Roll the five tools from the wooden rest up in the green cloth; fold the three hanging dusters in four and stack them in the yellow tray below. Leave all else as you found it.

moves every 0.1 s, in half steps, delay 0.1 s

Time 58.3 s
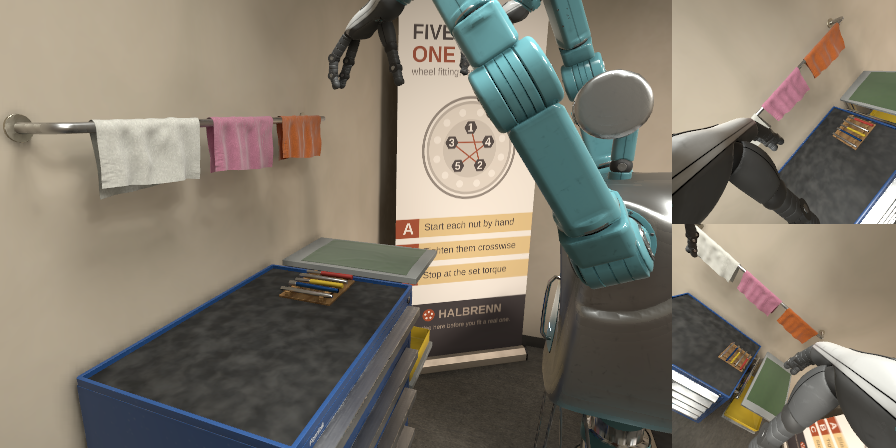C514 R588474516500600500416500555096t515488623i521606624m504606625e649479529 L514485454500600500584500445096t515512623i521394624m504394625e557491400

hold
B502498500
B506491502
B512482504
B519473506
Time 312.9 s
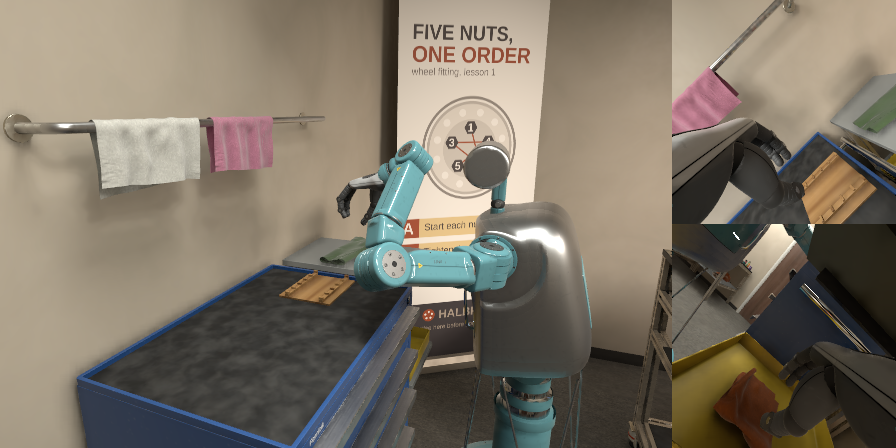C514 R549677626485594468461465415052t515513624i521580625m504580625e633643658 L512564531473595514583530454036t515479624i521428625m504428625e523576466

R502478504
R500486504
R499492503
hold
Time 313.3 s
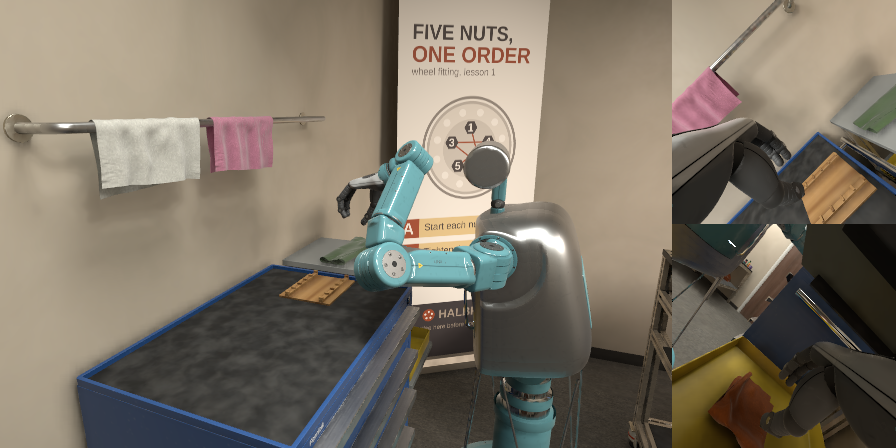C514 R549673627486594469461466415052t515513624i521580625m504580625e633641659 L512564531473595514583530454036t515479624i521428625m504428625e523576466

hold
hold
R498504495502500499500t500498500i500502500m500503500
R495508489505500498500
R490514483507500497500
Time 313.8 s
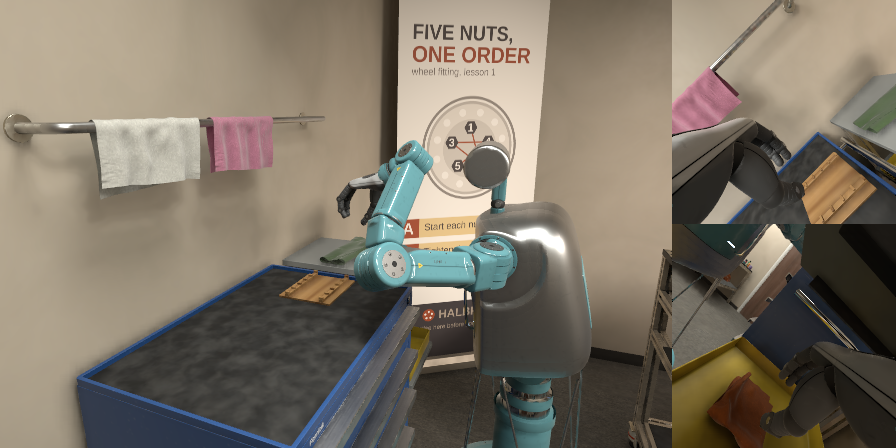C514 R549673626486594470461467414054t515513624i521581625m504581625e632642659 L512564531473595514583530454036t515479624i521428625m504428625e523576466

R485520476509500496500
R482526469513500494500
R477530464515500493500
R476532462515500493500
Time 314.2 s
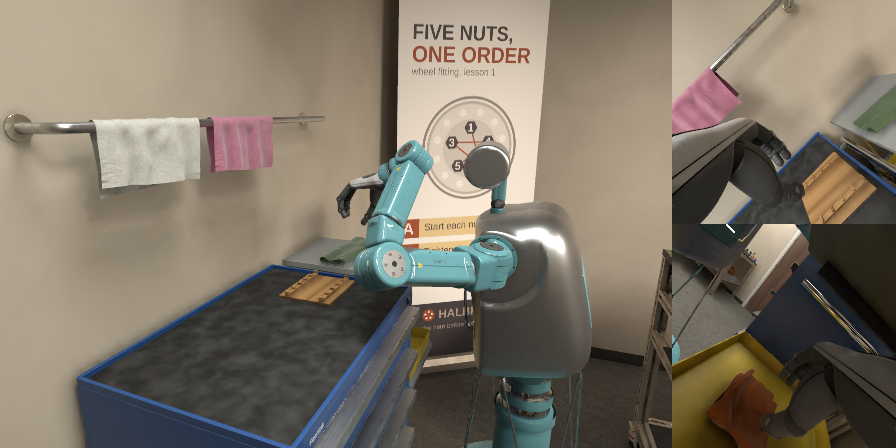C514 R546678621490597477459475412056t515512624i521582625m504583625e627643656 L512564531473595514583530454036t515479624i521428625m504428625e523576466

R476532462515500493500
R476532462517500494500
R478532462515500495500
R480532465513500494500
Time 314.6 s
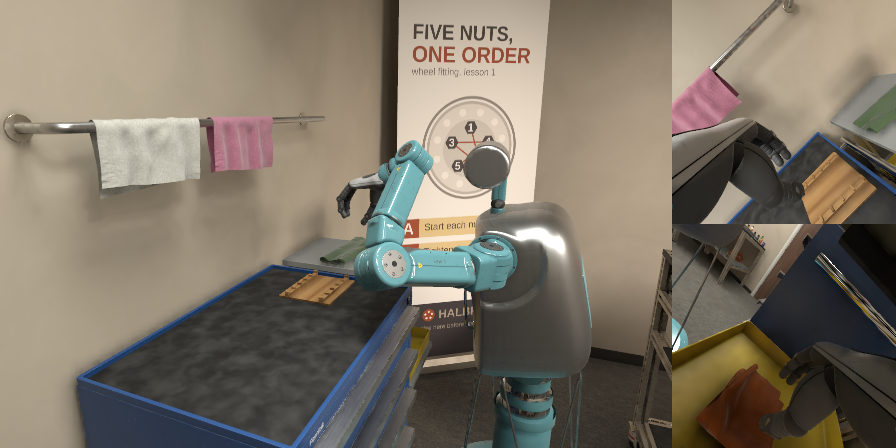C514 R541685613495599489459488410056t515512624i521582625m504583625e619644651 L512564531473595514583530454036t515479624i521428625m504428625e523576466

R482530469511500495500
R487530475509500496500
R493528479507500497500
R498526486
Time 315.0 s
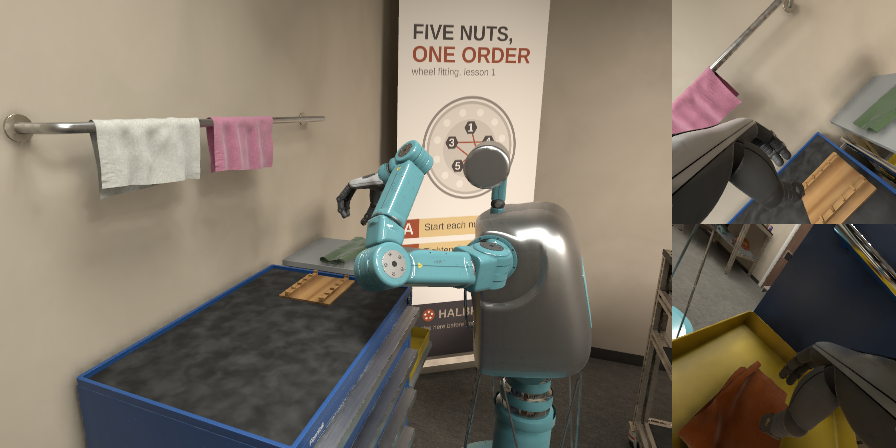C514 R538691608499600496458496409056t515512624i521582625m504583625e614645646 L512564531473595514583530454036t515479624i521428625m504428625e523576466

R500526491
R501526493
R503524492
R506524493
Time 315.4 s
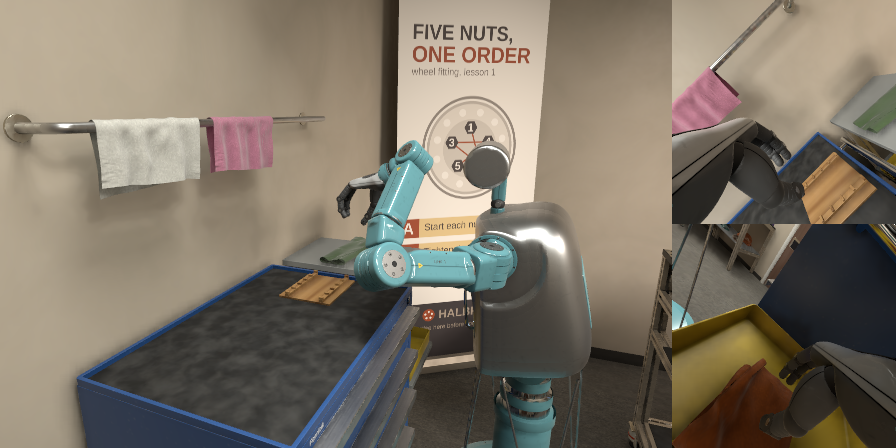C514 R538697606499600497458497409056t515512624i521582625m504583625e615646644 L512564531473595514583530454036t515479624i521428625m504428625e523576466

R506520493
R507514492
R510510493
R515506493
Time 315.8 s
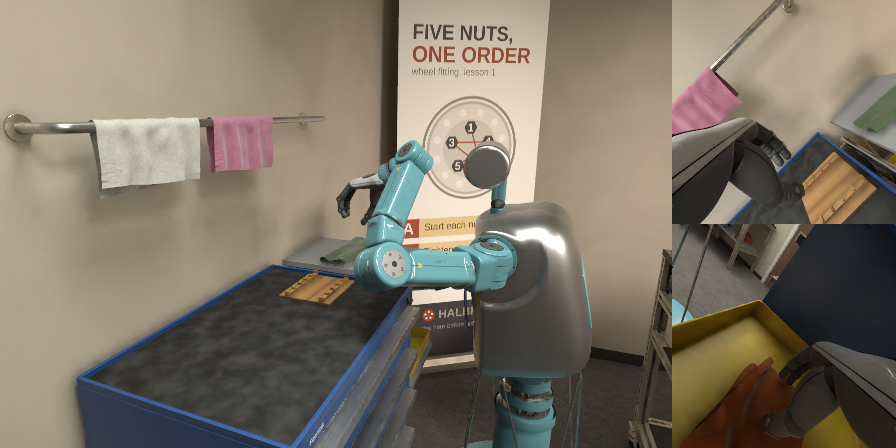C514 R539701604499600497459497409056t515512624i521582625m504583625e616648643 L512564531473595514583530454036t515479624i521428625m504428625e523576466

R516502493
R516502493
R516502493
R516502493
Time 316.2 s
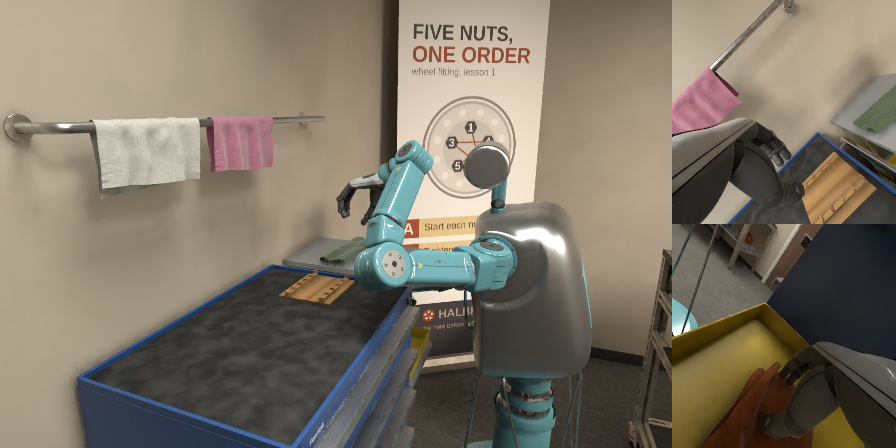C514 R543701603499600497459497409056t515512624i521582625m504583625e619649644 L512564531473595514583530454036t515479624i521428625m504428625e523576466

R516500493
R516500493
R516502493
R516502493
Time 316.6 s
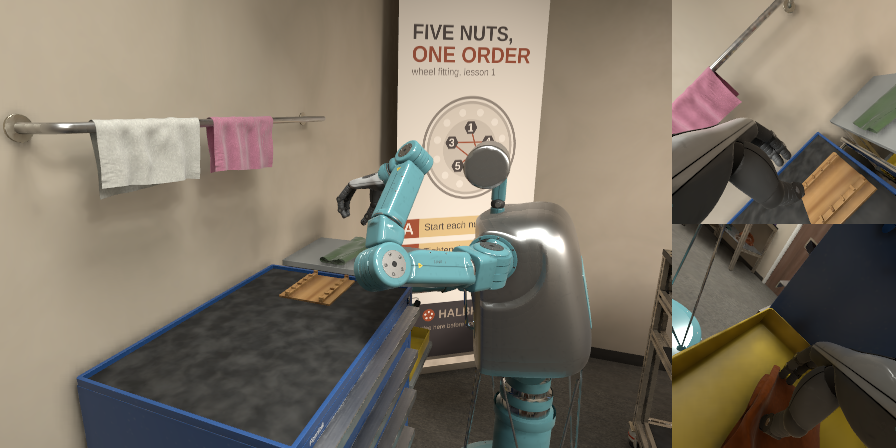C514 R546701601499600497459497409056t515512624i521582625m504583625e622650644 L512564531473595514583530454036t515479624i521428625m504428625e523576466

R516502493
R515502493
R516502493
R516502493
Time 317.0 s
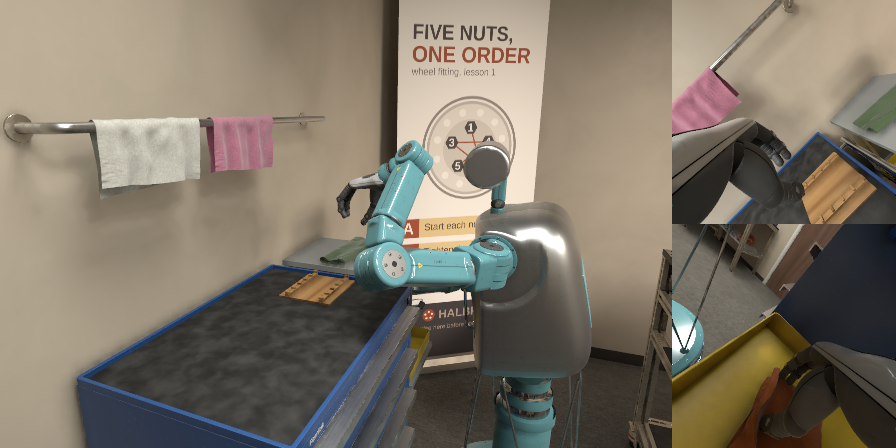C514 R549702599499600497459497409056t515512624i521582625m504583625e625650645 L512564531473595514583530454036t515479624i521428625m504428625e523576466

R516500493
R515500493
R511502495
R507502497
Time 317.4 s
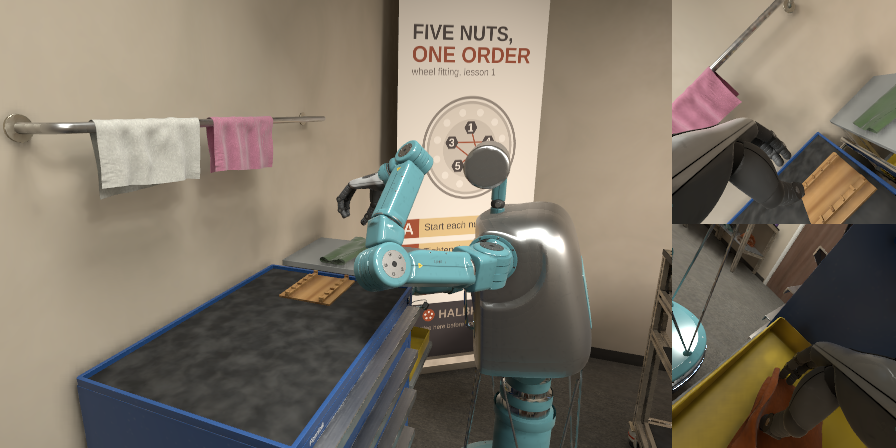C514 R553702598499600497459497409056t515512624i521582625m504583625e628651645 L512564531473595514583530454036t515479624i521428625m504428625e523576466

R505500498
hold
hold
hold
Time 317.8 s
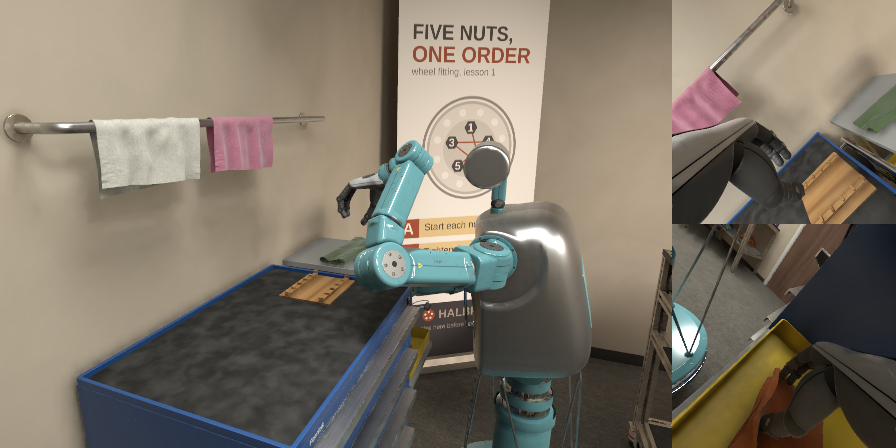C514 R554702597499600497458497409056t515512624i521582625m504583625e628651645 L512564531473595514583530454036t515479624i521428625m504428625e523576466

R501498502
R501496502
R503492501
R503488503
R503488503
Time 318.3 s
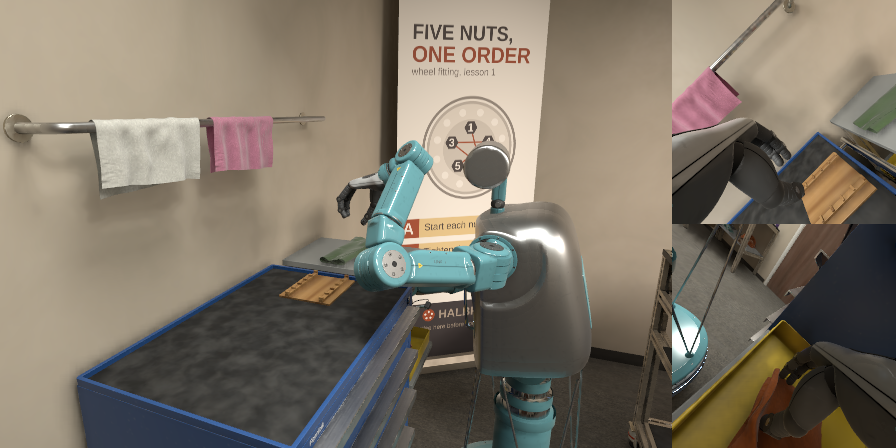C514 R554701598499600497459497409056t515512624i521582625m504583625e629651646 L512564531473595514583530454036t515479624i521428625m504428625e523576466

R505490502
R507496501
R508502499
R510504498
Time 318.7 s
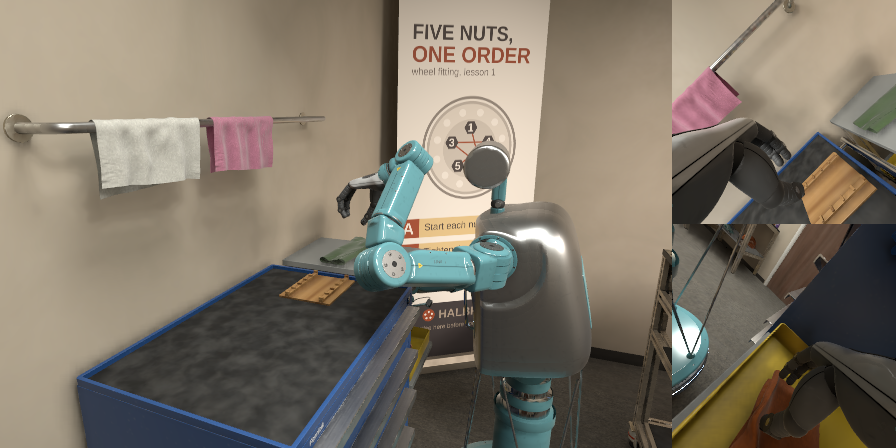C514 R555699598499600497458497409056t515512624i521582625m504583625e630651646 L512564531473595514583530454036t515479624i521428625m504428625e523576466

R512506497
R510508498
R507508497
R507508497
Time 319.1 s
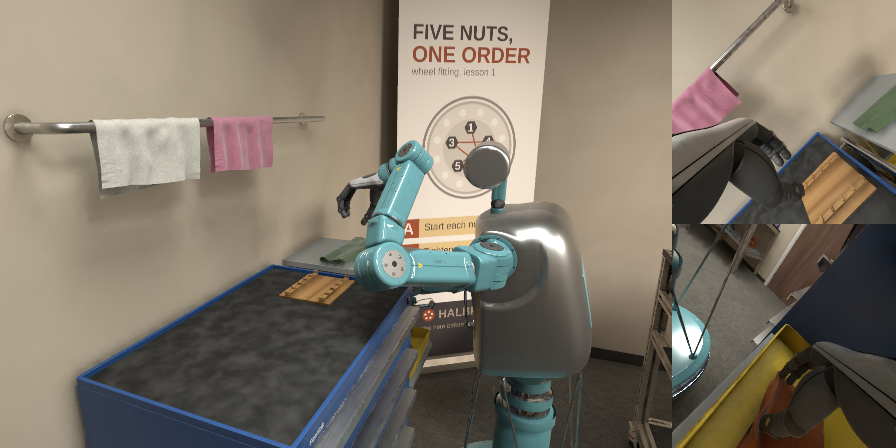C514 R557701597499600497458497409056t515512624i521582625m504583625e632651646 L512564531473595514583530454036t515479624i521428625m504428625e523576466

R507506497
R505506498
R505506498
hold
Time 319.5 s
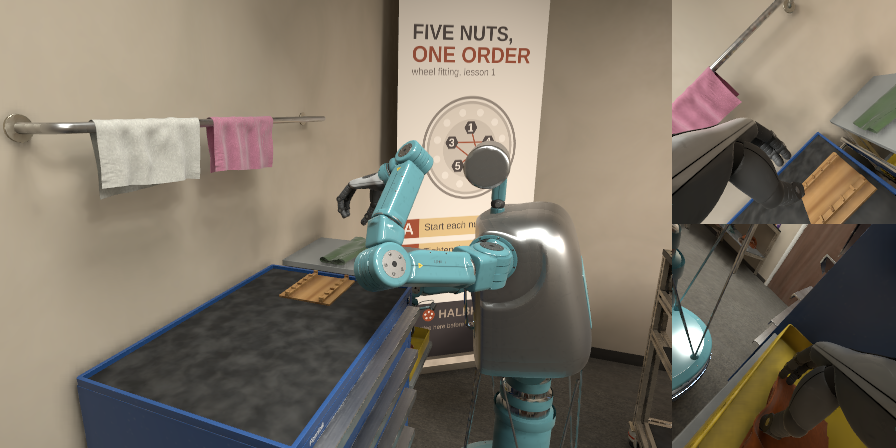C514 R559702597499600497459497409056t515512624i521582625m504583625e633651646 L512564531473595514583530454036t515479624i521428625m504428625e523576466

R502502499
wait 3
R500502500
hold
R500504500
R500504500
hold
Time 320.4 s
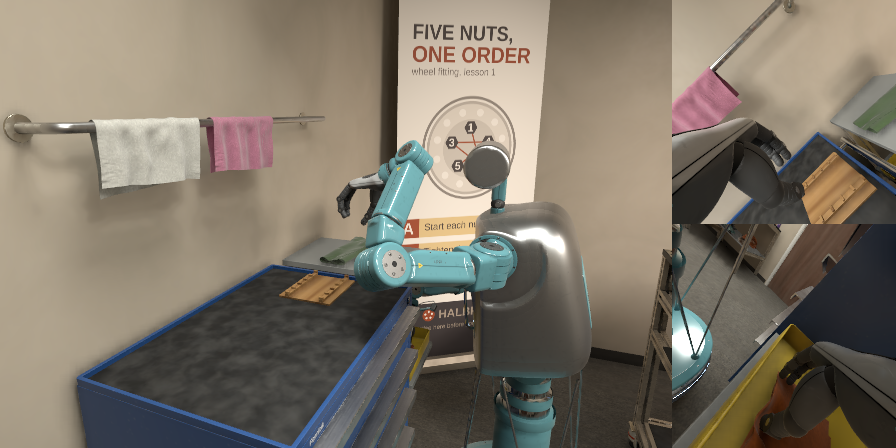C514 R559703597499600497459497409056t515511624i521582625m504583625e633651646 L512564531473595514583530454036t515479624i521428625m504428625e523576466

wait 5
R500498500
R500494500
R501488502
R501480502
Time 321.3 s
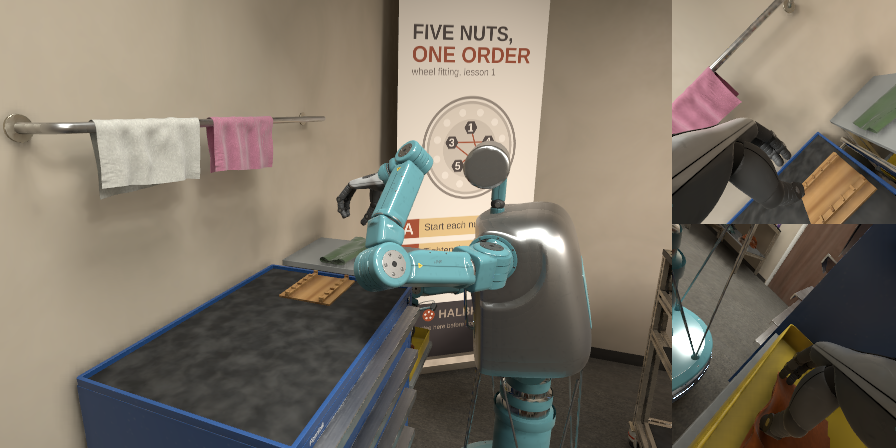C514 R559702597499600497458497409056t515511624i521582625m504583625e633651646 L512564531473595514583530454036t515479624i521428625m504428625e523576466

R502472504
R501466506t500503500i500497500m500498500
R500464511498500501500t500506500i500495500m500492500
R500462515496500502500m500490500
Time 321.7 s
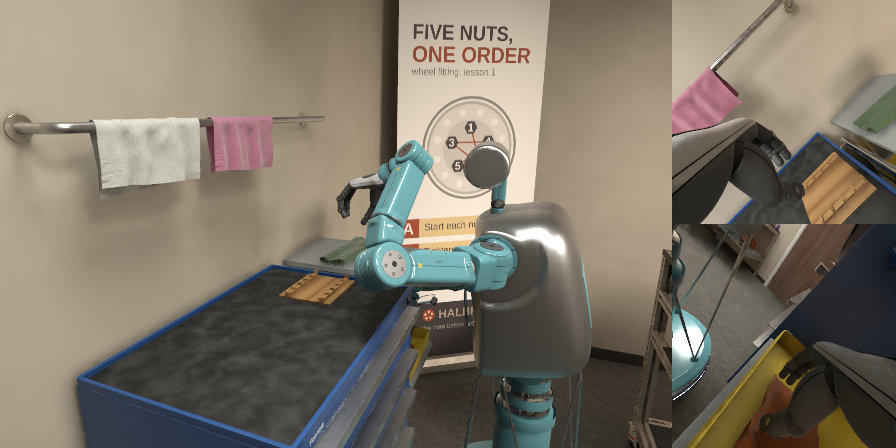C514 R559695598499600497459496409052t515514624i521580625m504580625e633650649 L512564531473595514583530454036t515479624i521428625m504428625e523576466

R500462524493502503500t500505500i500495500m500495500
R500460533489504505500t500504500i500495500m500496500
R501460541487504506500t500504500
R503460545488504508500t500499500i500500501m500500501
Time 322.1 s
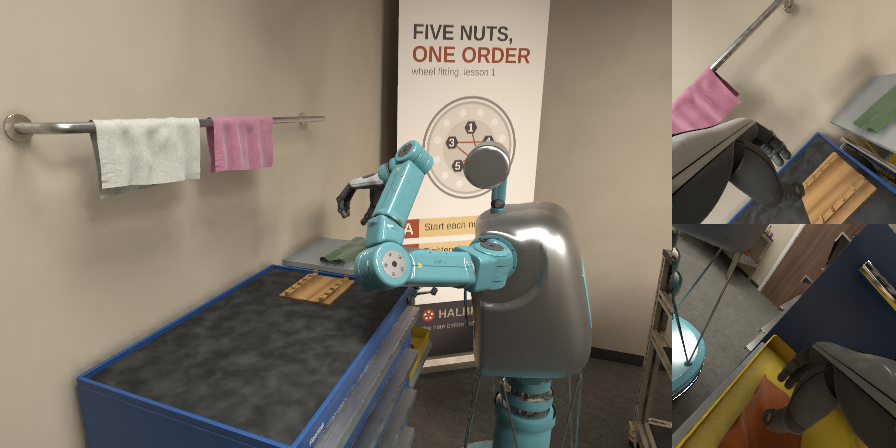C514 R559686604495599490457489410040t515519624i521574625m504573625e636647654 L512564531473595514583530454036t515479624i521428625m504428625e523576466

R502460548488506508500t500506499i500497500m500498500
R502460548485506507500t500502500i500498500m500499500
R502460548485504507500t500504499i500496499
R503462545487504506500t500499500i501500500
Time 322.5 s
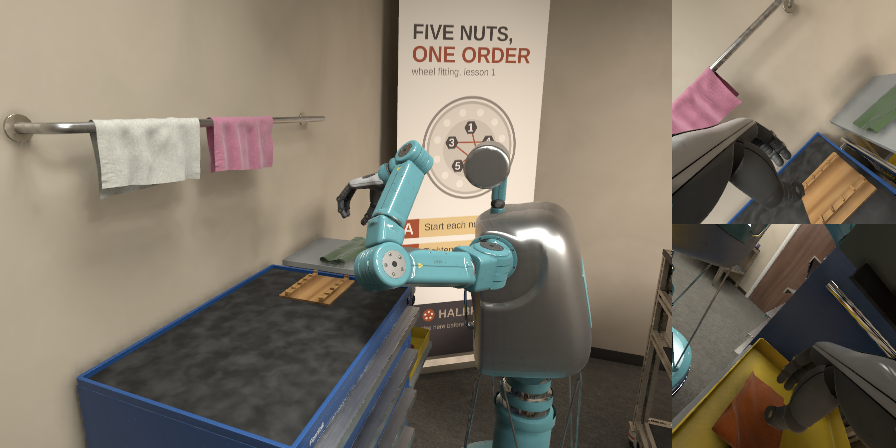C514 R560677614489597480454478414035t515522624i521572625m504572625e642643659 L512564531473595514583530454036t515479624i521428625m504428625e523576466

R502464539487504506500i500501500
R502470534489504505500
R500480524493502503500
R500488515
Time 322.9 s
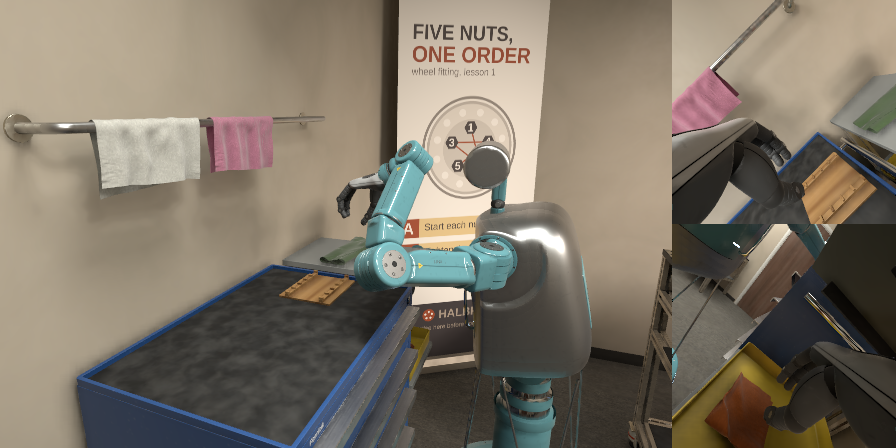C514 R560671621485595474453470417036t515521624i521573625m504572625e645640662 L512564531473595514583530454036t515479624i521428625m504428625e523576466

R499494507498500501500
hold
hold
hold
R504498505500504500500
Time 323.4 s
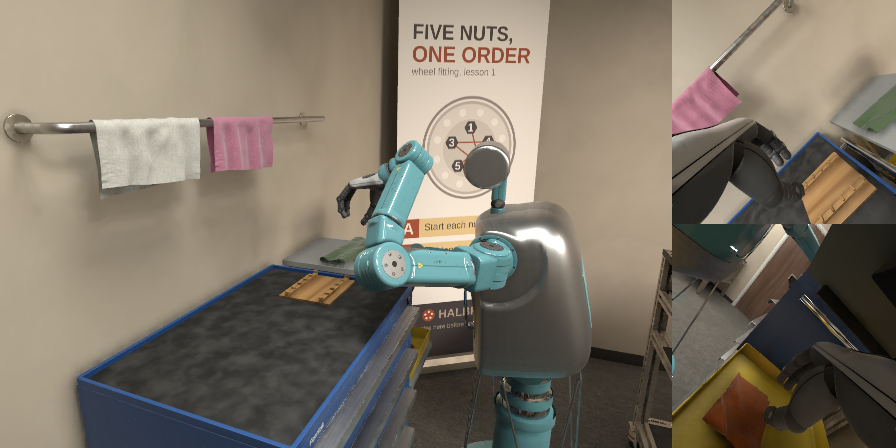C514 R560670622485595473453469417036t515521624i521573625m504572625e646640662 L512564531473595514583530454036t515479624i521428625m504428625e523576466

R508496512498506501500
R511494524497510503500
R515490533495516504500
R522488543494520505500
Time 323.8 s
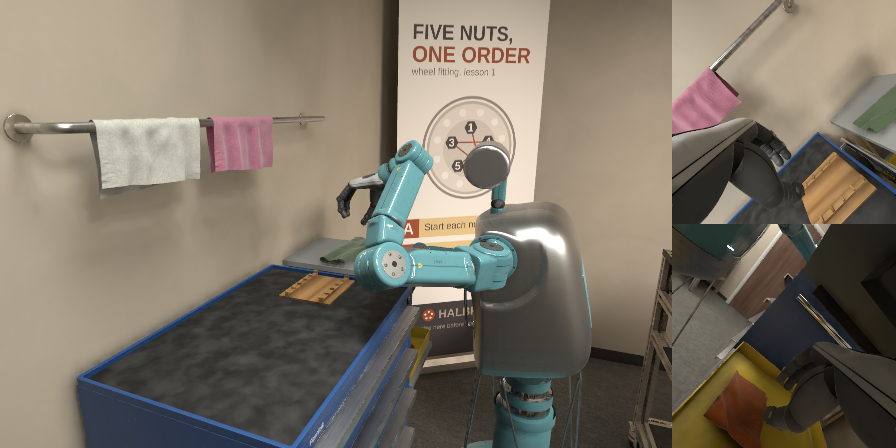C514 R562669626481594472448466422036t515521624i521573625m504572625e651638663 L512564531473595514583530454036t515479624i521428625m504428625e523576466

R526484552492524506500
R528482557492528506500
R530480557493530508500
R528480553493530510500
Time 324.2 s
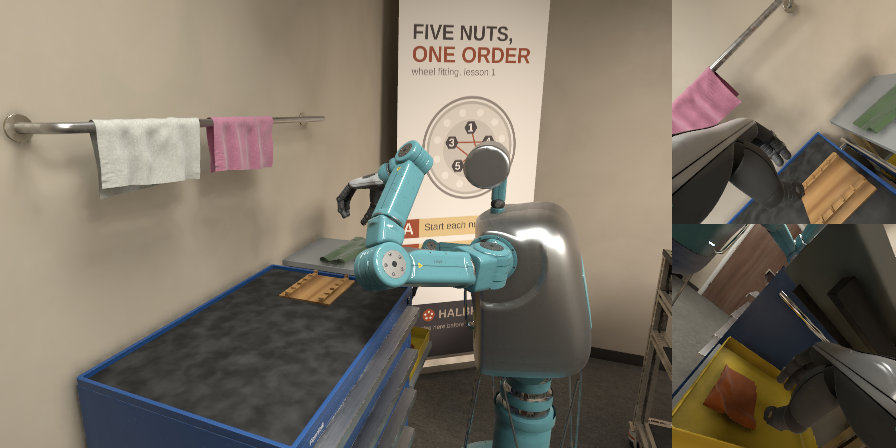C514 R567665638470591472435459436036t515521624i521573625m504572625e665633664 L512564531473595514583530454036t515479624i521428625m504428625e523576466

R525480550493530510500
R523478547493532510500
R522478543493534510500
R523478540493534510500
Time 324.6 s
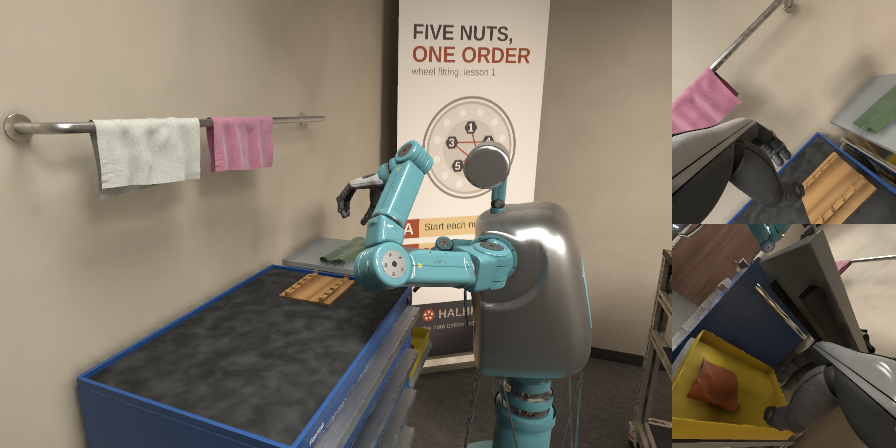C514 R572660648458587476426451454036t515521624i521573625m504572625e679628661 L512564531473595514583530454036t515479624i521428625m504428625e523576466

R521478537495534509500
R518478536495532509500
R517480534496530511500
R516482530497526508500
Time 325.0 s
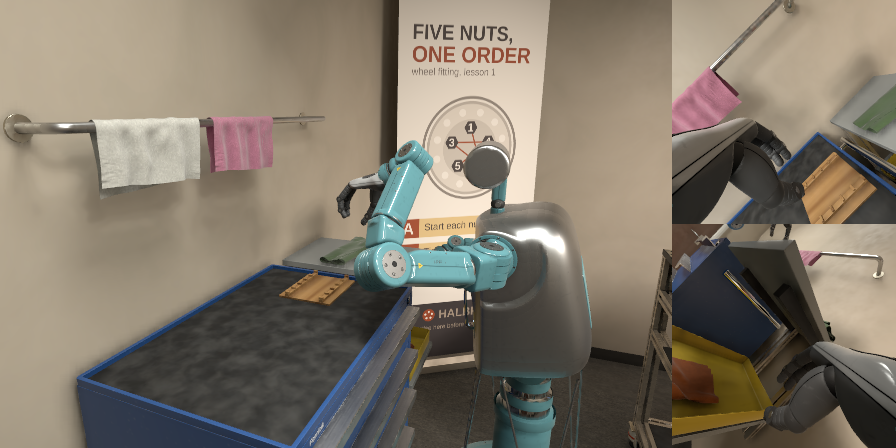C514 R576655656447583484421444475036t515521624i521573625m504572625e688628654 L512564531473595514583530454036t515479624i521428625m504428625e523576466

R513486523498520505500
R509492516499514503500
R506494508499510503500
R502496504
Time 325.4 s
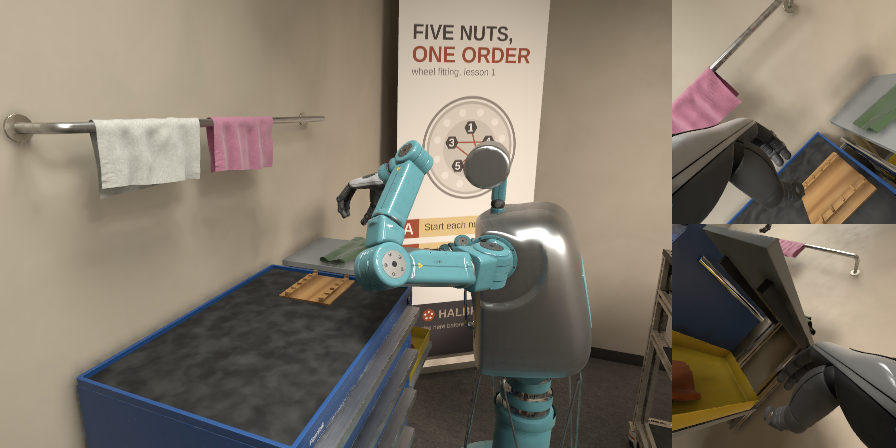C514 R578652660443581489420442485036t515521624i521573625m504572625e692628650 L512564531473595514583530454036t515479624i521428625m504428625e523576466

hold
hold
R500500500 L500498500
R500494500e500500496 L502492499e502494499
R500486500e499500492 L502486499e504488498
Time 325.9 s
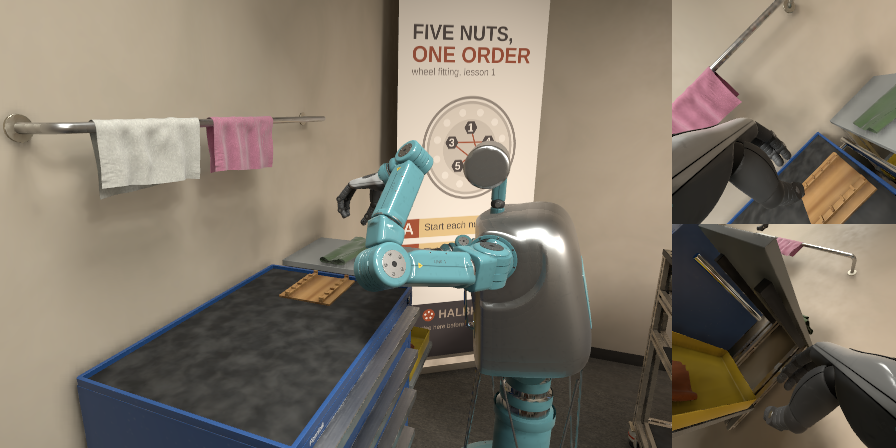C514 R578652660443581490420442485036t515521624i521573625m504572625e692628650 L512563531473595514583530454036t515479624i521428625m504428625e523575466

R500478500e498496490 L502480499e505482498
R500474500e499488492 L502474499e507478497
R500468500e499480494 L502466499501500502500e510472498
R502460499501500502500e500472496 L502460499e510466498
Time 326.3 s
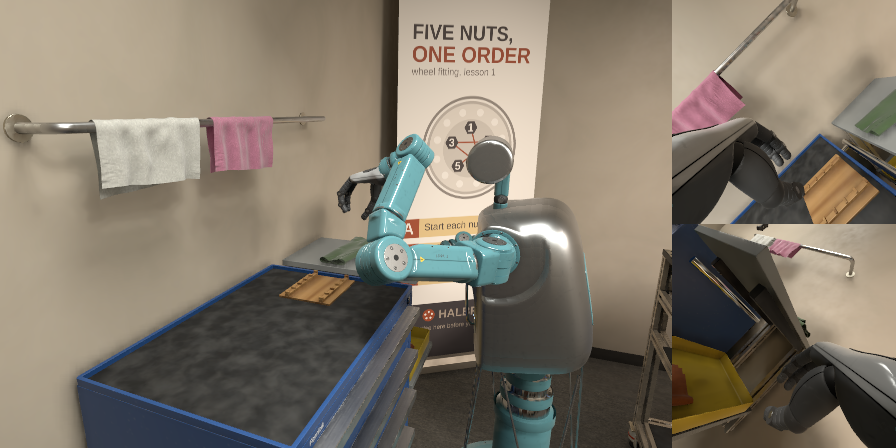C514 R578647660442581490420441485036t515521624i521573625m504572625e691626648 L513558531473595514583530454036t515479624i521428625m504428625e524570466

R502454499e501468497 L500454500e511460500
R500450500e500466500 L500450500e510456502
R500450500e498466501 L500450500e508458503
R500456500e499466498 L500456500e509462500
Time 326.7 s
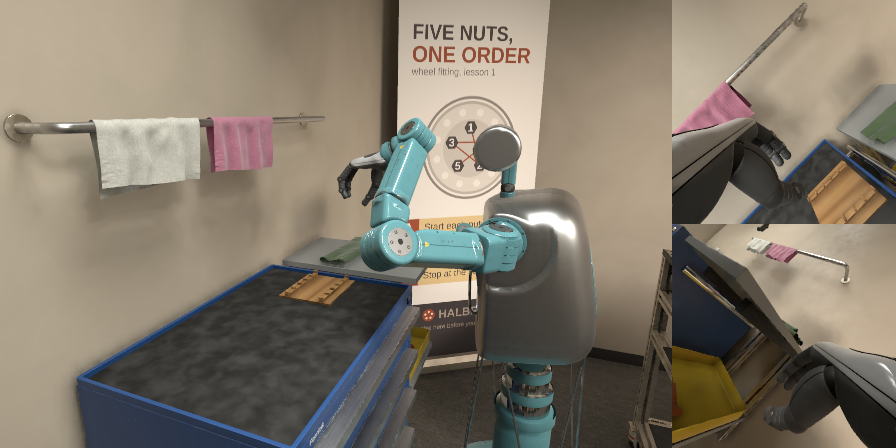C514 R578637660442581490421441485036t515521624i521573625m504572625e691619648 L513548531473595514583531454036t515479624i521428625m504428625e526561466

R500458500e499464498 L500458500e510462498
R500456500e500462500 L500456500e510460498
R500458500e499464498 L500460500e509462496
R500456500e499462498 L500458500e510460498
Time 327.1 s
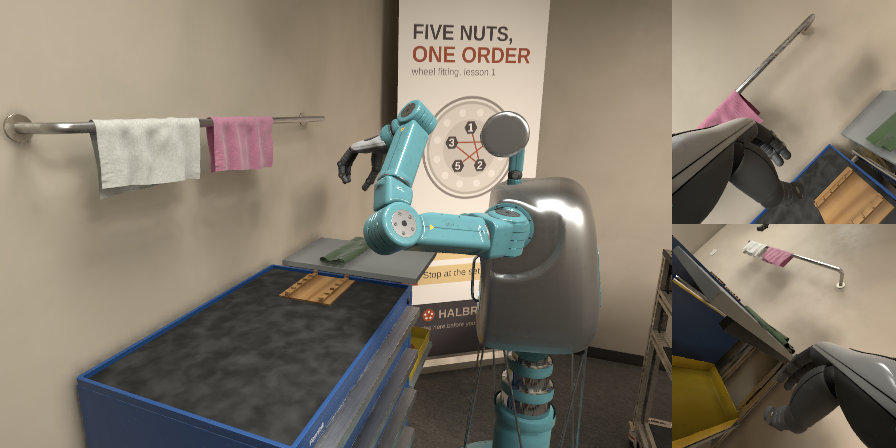C514 R578628660442581490421441485036t515521624i521573625m504572625e691611648 L513539531472595514583531454036t515479624i521428625m504428625e528552466

R500454500e499460498 L500454500e510458498
R500456500e500460500 L500454500e510456498
R500460500e499462498 L500458500e510460498
R500458500e499462498 L500458500e508460499
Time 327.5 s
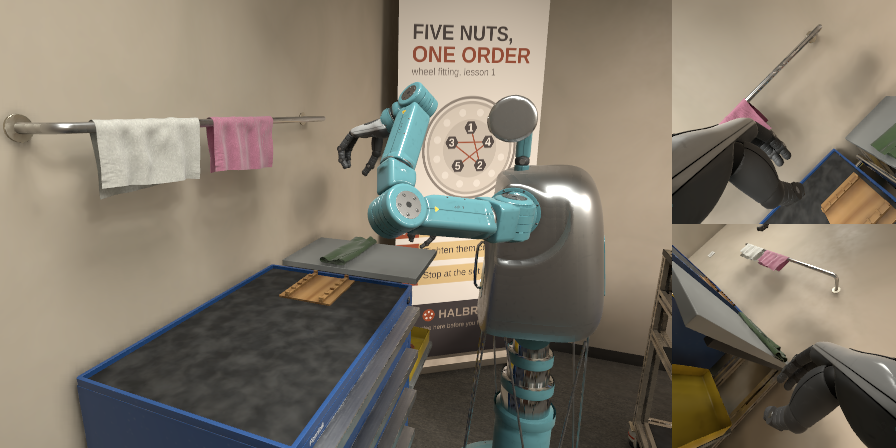C514 R578618660442581490421441485036t515521624i521573625m504572625e691603647 L513529531472595514583531454036t515479624i521428625m504428625e530543466

R500458500e499462498 L500458500e508460499
R500460500e499462498 L500460500e508462499
R500456500e499460498 L500458500e506460499
R500456500e499460498 L500458500e508458499
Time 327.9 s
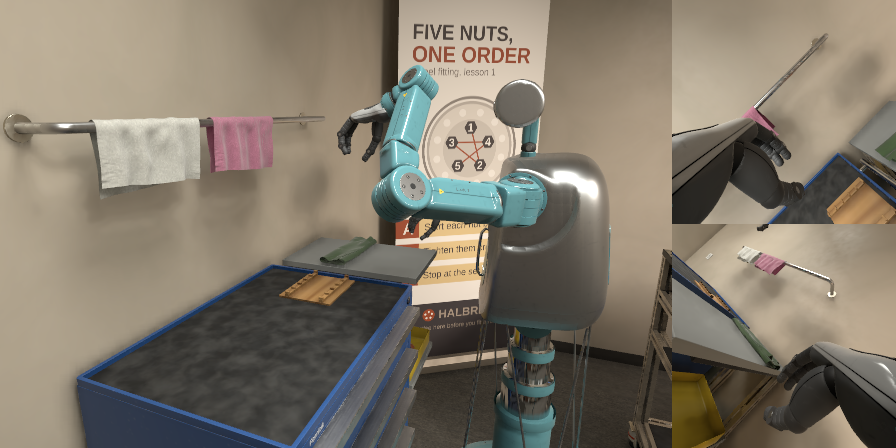C514 R578609660442581490421441485036t515521624i521573625m504572625e690594647 L513520531472595514583531454036t515479624i521428625m504428625e532534466

R500458500e499460498 L500458500e507460497
R500458500e499460498 L498456501e506458499
R500458500e499460498 L498456501e506458499
R500458500e499460498 L500460500e506460499
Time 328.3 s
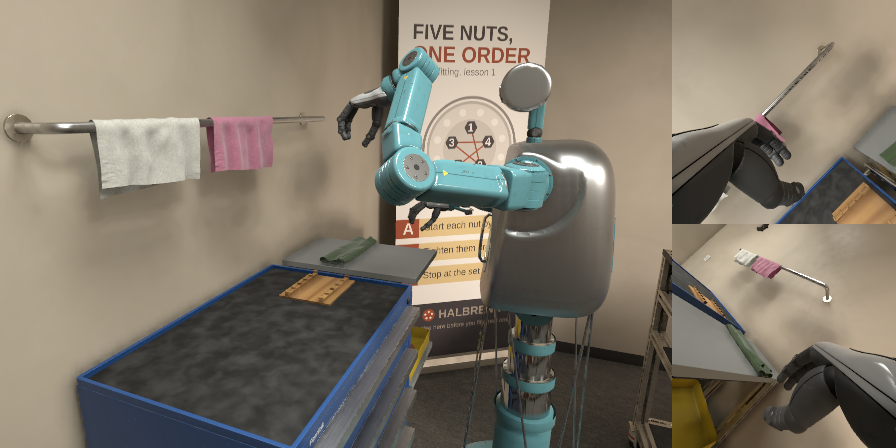C514 R578600660442581490421441485036t515521624i521573625m504572625e690586647 L513511531473595514583531454036t515479624i521428625m504428625e533525466

R500456500e500460500 L500458500e504460500
R500456500e498460501 L500456500e505460502
R500460500e497462499 L500458500e504460500
R500462500e499462498 L500462500e504462500
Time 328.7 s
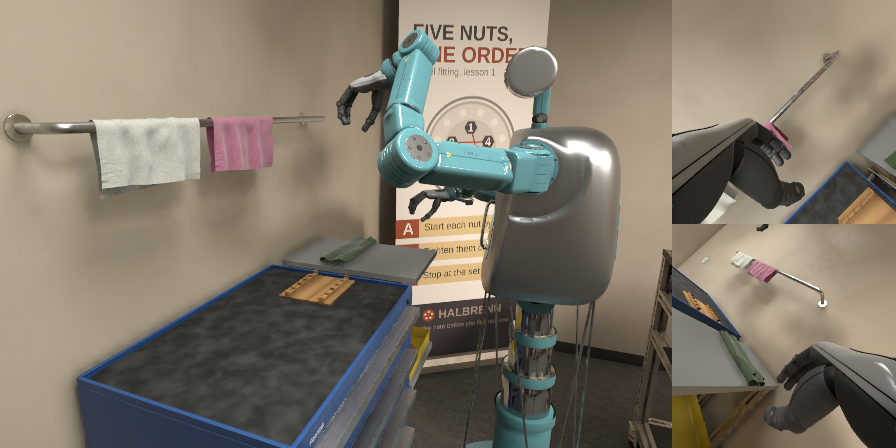C514 R578591660442581490421441485036t515521624i521573625m504572625e690577646 L513502531472595514583531454036t515479624i521428625m504428625e534517466

R500462500e499462498 L498462501e504462500
R500460500e497460499 L498458501e504460500
R500460500e499460498 L500460500e504460500
R501460502e497460499 L500460500e503460501
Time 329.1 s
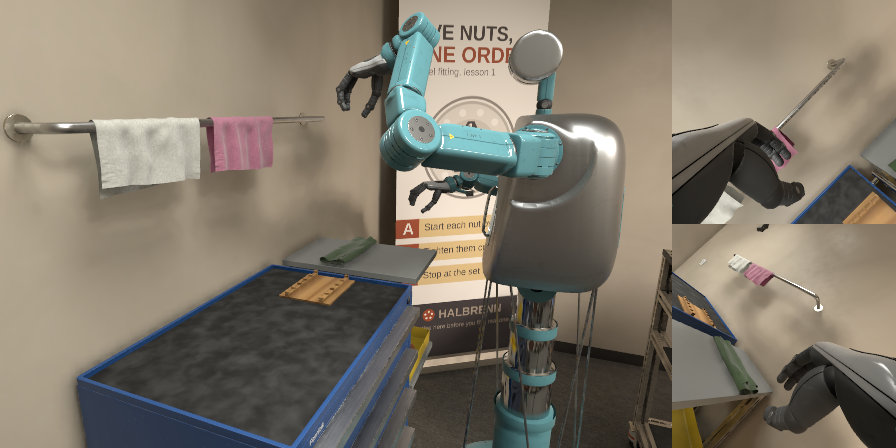C514 R578583660442581490421441485036t515521624i521573625m504572625e690569646 L512493531472595514583531454036t515479624i521428625m504428625e535509466

R500458500e497460499 L500460500e503460501
R500458500e497460499 L500458500e503460501
R500460500e497460499 L500460500e503460501
R500458500e497460499 L500458500e503460501
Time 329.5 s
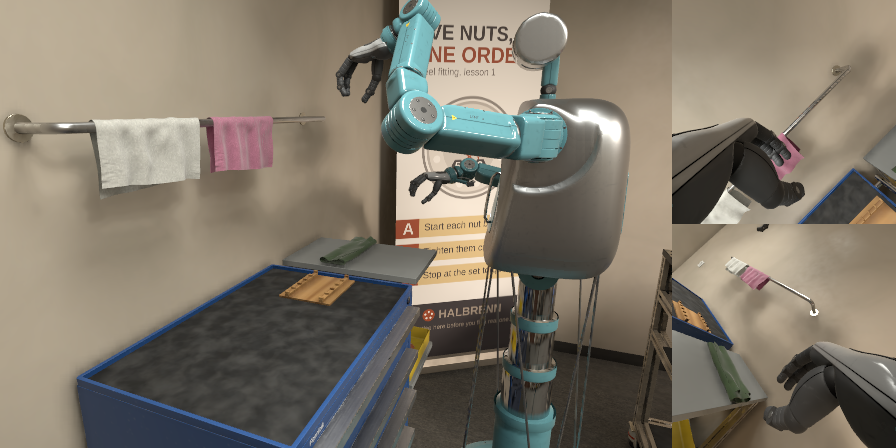C514 R578574660442581490421441485036t515521624i521573625m504572625e690561646 L512485531472595514583531454036t515479624i521428625m504428625e536500466

R498458501e497460499 L498458501e501458502
R500460500e497460499 L498460501e501460502
R500460500499500498500e499460498 L500460500e501460502
R500458500e499460498 L500458500e501460502
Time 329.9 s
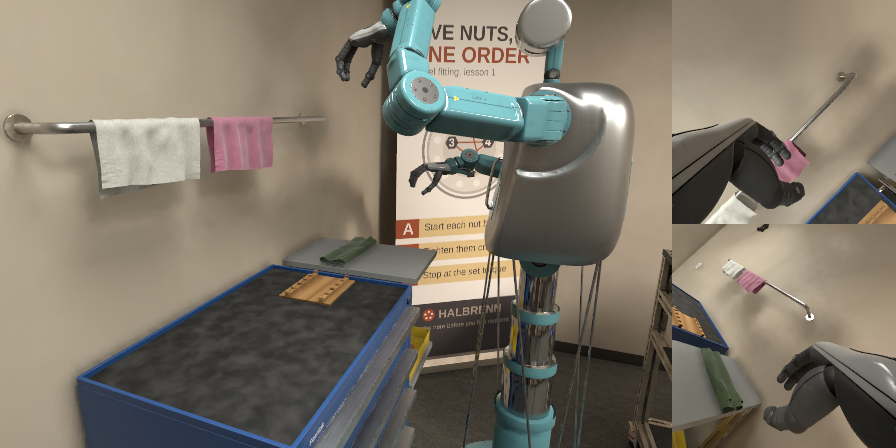C514 R578565660442581490421441485036t515521624i521573625m504572625e689552645 L512476531472595514583531454036t515479624i521428625m504428625e536492466

R500456500e499460498 L500458500499500498500e502458504
R500460500e499460498 L500460500e501462502
R500466500e500462496 L500466500e500466500
R500472500e499466494 L500472500e501472497
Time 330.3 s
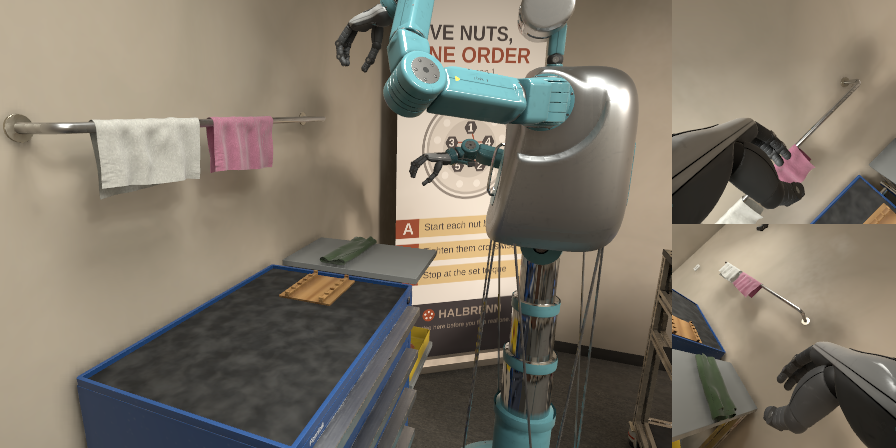C514 R578557660442581490420442485036t515521624i521573625m504572625e689544645 L512467531473595514584530454036t515479624i521428625m504428625e536483467

R500480500e499476494 L500478500e500480500
R500486500e499486498 L500484500e499488503
R500492500
hold
